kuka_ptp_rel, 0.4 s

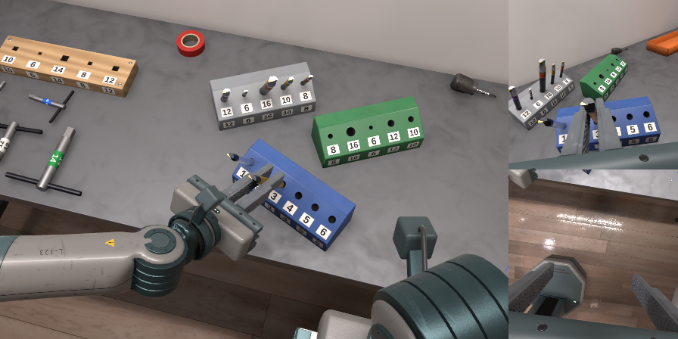R joints 153 34 -128 84 -43 102 -143, 532 -284 320, 0 0 -100, 0 -100 0, 128. L joints 115 8 -117 84 46 -38 88, 839 -115 137, 82 -38 -43, -43 -90 0, 11. Torso joints 455. Camera 448 -198 870, 47 13 -87, 25 -97 -1

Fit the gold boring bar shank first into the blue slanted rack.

L: PTP_REL {A1 0.36, A2 -4.49, A3 1.60, A4 -0.17, A5 0.44, A6 -3.89, A7 2.23}
L: GRIP(0.0)
